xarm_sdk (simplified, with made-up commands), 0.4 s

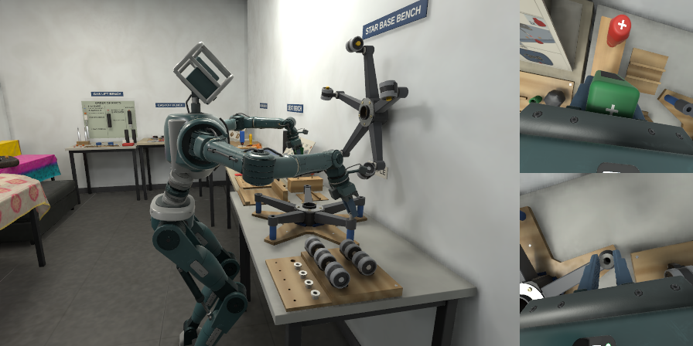R 547 -374 121, 42 0 -91, 0 -100 0, 23. L 584 322 178, 28 0 -96, 0 -100 0, 42. Base. Camera 29 -1299 500, 19 95 -23, 98 -20 0
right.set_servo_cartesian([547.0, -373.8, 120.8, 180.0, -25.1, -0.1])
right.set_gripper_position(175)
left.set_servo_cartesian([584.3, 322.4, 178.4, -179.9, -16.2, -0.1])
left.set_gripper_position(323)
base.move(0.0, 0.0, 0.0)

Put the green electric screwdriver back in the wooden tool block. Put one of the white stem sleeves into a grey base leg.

right.set_servo_cartesian([546.8, -374.2, 121.0, 180.0, -25.1, -0.1])
right.set_gripper_position(2)
left.set_servo_cartesian([584.3, 322.2, 153.6, -179.9, -16.3, 0.0])
left.set_gripper_position(246)
